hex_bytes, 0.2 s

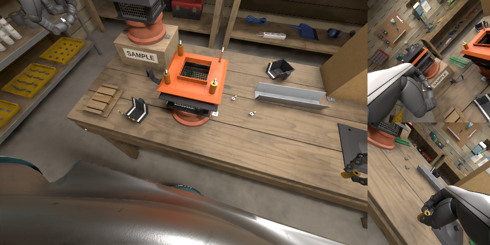R 468 400 56, 0 100 3, 7 -3 100, 9, tips 16 34 125, 25 56 126, 7 59 125. L -276 192 362, 4 99 10, -36 10 -93, 2, tips 18 -33 106, 18 -57 108, 6 -44 64. Base. Camera 513, 0 88 47, 100 0 0

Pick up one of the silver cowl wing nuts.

84886A7C5800800800FFF800800800800800800800800800800800800800800800FF8800800800800800800800800800800800800
